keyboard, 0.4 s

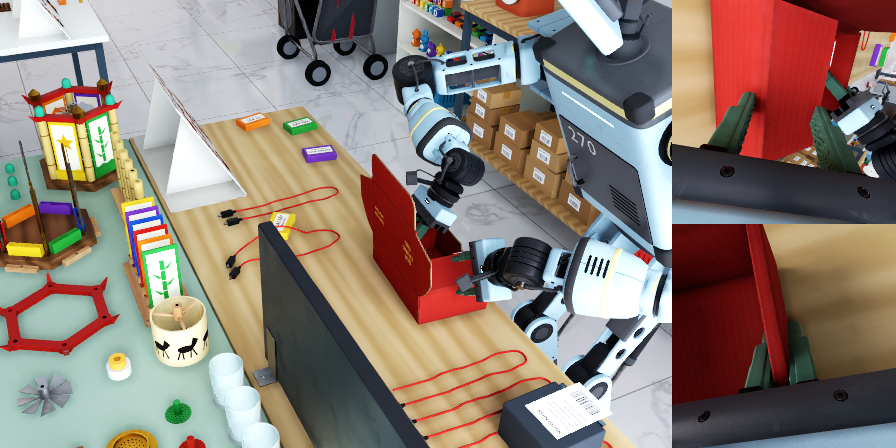R 168 961 1344, -54 82 -19, -34 0 94, 10. L 253 890 1141, -38 64 66, -12 -75 65, 53. Base. Camera 987, 1 56 83, 100 -1 0

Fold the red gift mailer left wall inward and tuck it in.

R> x1 L> f2 s2 x1
